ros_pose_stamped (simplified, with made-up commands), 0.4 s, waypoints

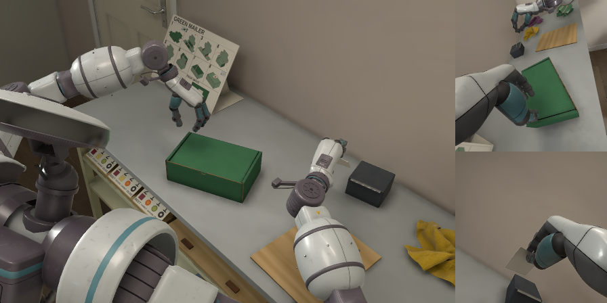R 793 -395 214, 81 -8 -58, 58 -8 81, 0, tips 21 50 152, 29 65 154, 6 67 154. L 764 90 183, -2 5 -100, -23 97 5, 37, tips 21 -30 153, 30 -87 155, 6 -87 154. Base. Camera -271 -556 1059, 70 34 -63, 45 -89 2
right_pose: {position: {x: 0.7927, y: -0.3946, z: 0.2139}, orientation: {x: 0.668, y: 0.587, z: 0.310, w: 0.336}}
right_gripper: {position: 0.0000}
right_thumb: {thumb_x: 0.0212, thumb_y: 0.0500, thumb_z: 0.1520}
right_index: {index_x: 0.0285, index_y: 0.0646, index_z: 0.1541}
right_middle: {middle_x: 0.0058, middle_y: 0.0671, middle_z: 0.1543}
left_pose: {position: {x: 0.7641, y: 0.0905, z: 0.1834}, orientation: {x: 0.114, y: -0.993, z: -0.026, w: 0.005}}
left_gripper: {position: 0.0369}
left_thumb: {thumb_x: 0.0210, thumb_y: -0.0295, thumb_z: 0.1528}
left_index: {index_x: 0.0296, index_y: -0.0867, index_z: 0.1546}
left_middle: {middle_x: 0.0059, middle_y: -0.0869, middle_z: 0.1543}
base: {forward: 0.0000, left: 0.0000, turn_left: 0.000}

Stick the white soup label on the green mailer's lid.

right_pose: {position: {x: 0.7771, y: -0.2836, z: 0.2257}, orientation: {x: 0.642, y: 0.600, z: 0.334, w: 0.341}}
right_thumb: {thumb_x: 0.0232, thumb_y: 0.0670, thumb_z: 0.1460}
right_index: {index_x: 0.0294, index_y: 0.0506, index_z: 0.1481}
right_middle: {middle_x: 0.0062, middle_y: 0.0613, middle_z: 0.1515}
left_pose: {position: {x: 0.7642, y: 0.0906, z: 0.1836}, orientation: {x: 0.114, y: -0.993, z: -0.026, w: 0.004}}
left_gripper: {position: 0.0364}
left_thumb: {thumb_x: 0.0209, thumb_y: -0.0295, thumb_z: 0.1528}
left_index: {index_x: 0.0296, index_y: -0.0864, index_z: 0.1546}
left_middle: {middle_x: 0.0059, middle_y: -0.0864, middle_z: 0.1543}
base: {forward: -0.0001, left: 0.0000, turn_left: 0.000}
